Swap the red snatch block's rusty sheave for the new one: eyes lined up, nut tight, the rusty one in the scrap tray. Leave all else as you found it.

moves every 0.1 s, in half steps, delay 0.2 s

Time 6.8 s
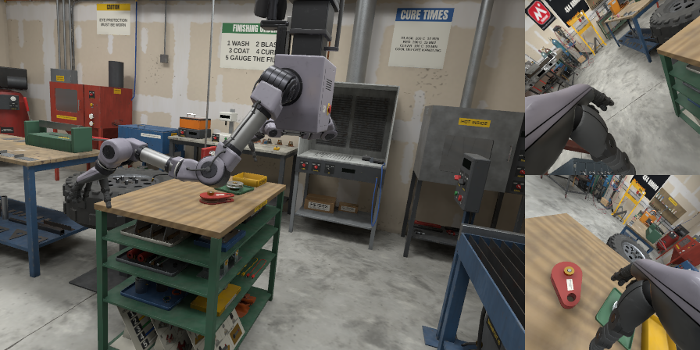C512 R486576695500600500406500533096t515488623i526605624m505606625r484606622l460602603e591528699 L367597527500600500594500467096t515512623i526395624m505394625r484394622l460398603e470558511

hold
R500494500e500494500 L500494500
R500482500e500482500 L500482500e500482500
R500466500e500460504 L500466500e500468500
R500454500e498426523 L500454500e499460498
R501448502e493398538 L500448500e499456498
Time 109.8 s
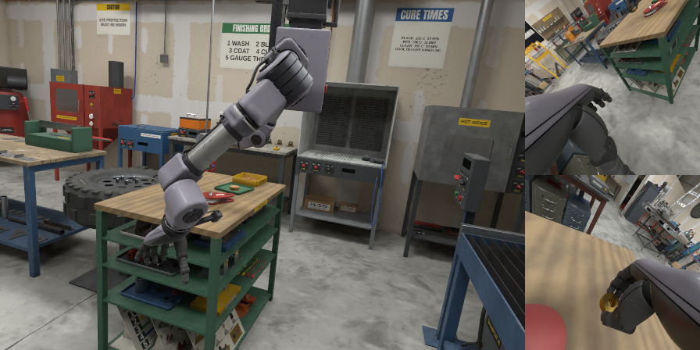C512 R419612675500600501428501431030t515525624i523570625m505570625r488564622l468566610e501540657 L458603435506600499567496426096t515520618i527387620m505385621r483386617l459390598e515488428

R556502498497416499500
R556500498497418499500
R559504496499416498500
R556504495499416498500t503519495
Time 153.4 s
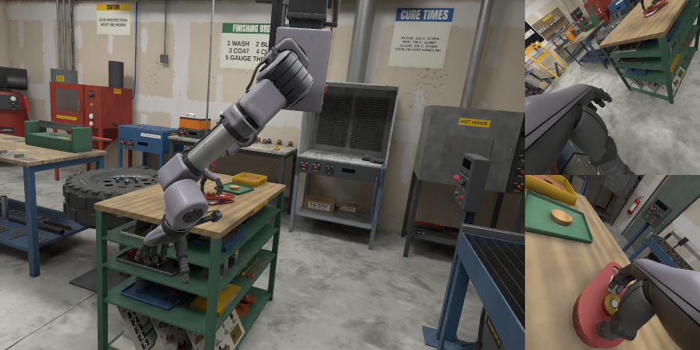C512 R445621672500600500596500527060t515509624i524584625m505585625r486584621l464585610e487540633 L458603435506600499567496426096t515520618i527387620m505385621r483386617l459390598e515488428

R500470500500484500500
R502462499500470500500
R502460499500450500500
R499460498500434500500
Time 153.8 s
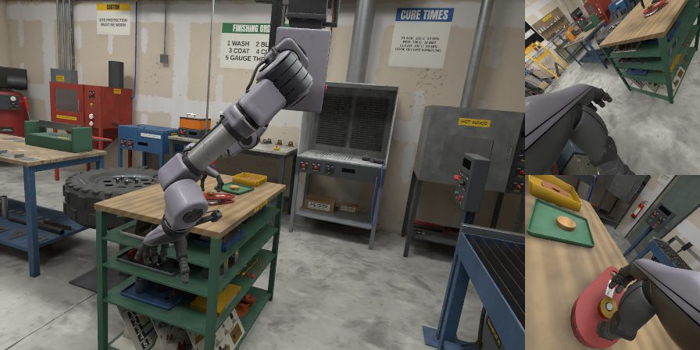C512 R445614672500600500593500538060t515509624i524584625m505585625r486584621l464585610e493544631 L458603435506600499567496426096t515520618i527387620m505385621r483386617l459390598e515488428

R501460497500424500500
R500460500500420500500
R502460499500416500500
R500462500503418501500
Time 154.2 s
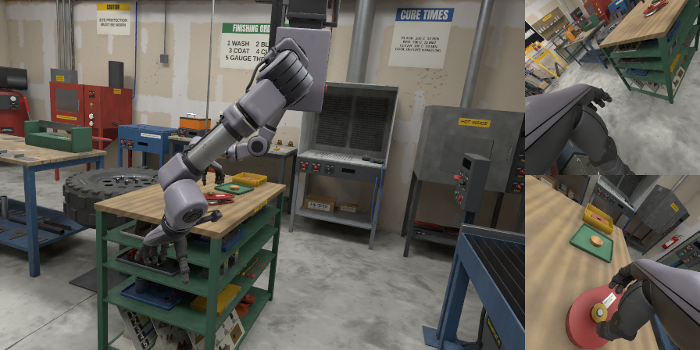C512 R445605672500600499560500580060t515509624i524584625m505585625r486584621l464585610e507550625 L458603435506600499567496426096t515520618i527387620m505385621r483386617l459390598e515488428

R500464500503424501500
R500470500500436500500
R500478500500452500500
R500486500501472502500
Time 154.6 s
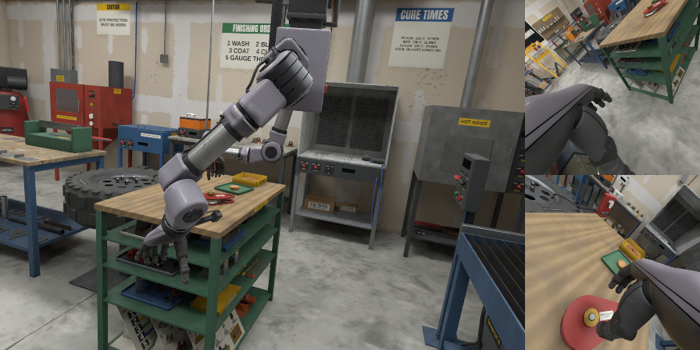C512 R445597672500600500508500600060t515509624i524584625m505585625r486584621l464585610e521554622 L458603435506600499567496426096t515520618i527387620m505385621r483386617l459390598e515488428

R499492498501486502500
R500498500
hold
hold
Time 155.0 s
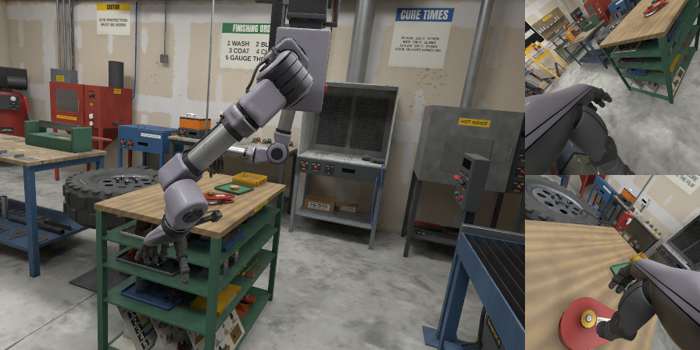C512 R445595672500600501494499600060t515509624i524584625m505585625r486584621l464585610e525554622 L458603435506600499567496426096t515520618i527387620m505385621r483386617l459390598e515488428

hold
hold
hold
hold
